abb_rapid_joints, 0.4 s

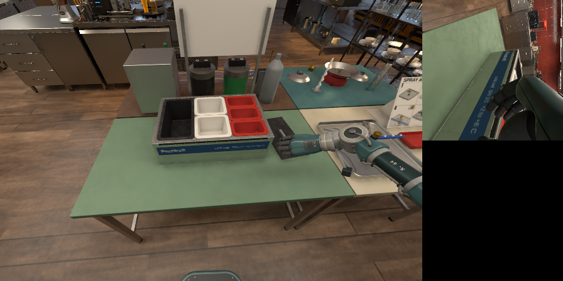R joints 34 70 -45 84 -53 56 54, 538 -326 202, 58 16 -79, -18 98 7, 36, tips 15 21 124, 21 73 125, 4 72 125, -12 72 121, -28 75 109. Torso joints 804. Base. Head -2 49. Camera 126 -5 743, 66 -2 -75, -3 -100 0
MoveAbsJ [34.0,70.1,-45.1,83.5,-52.6,56.1,54.0], vmax, fine, tool0;
g_MoveTo 36.1;
Set_thumb [14.8,21.2,124.4];
Set_index [21.4,72.6,125.1];
Set_middle [3.6,71.9,125.2];
Set_ring [-12.2,72.5,121.3];
Set_little [-27.6,74.8,109.1];
Set_torso [803.8];
Set_base [0.0,0.0,0.0];
Set_head [-1.6,48.7];

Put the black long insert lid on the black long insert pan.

MoveAbsJ [34.0,70.0,-45.1,83.4,-52.5,56.2,53.9], vmax, fine, tool0;
g_MoveTo 36.0;
Set_thumb [14.8,21.4,124.4];
Set_index [21.4,72.4,124.9];
Set_middle [3.6,71.5,125.1];
Set_little [-27.5,74.1,109.4];
Set_base [65.7,-33.4,0.1];
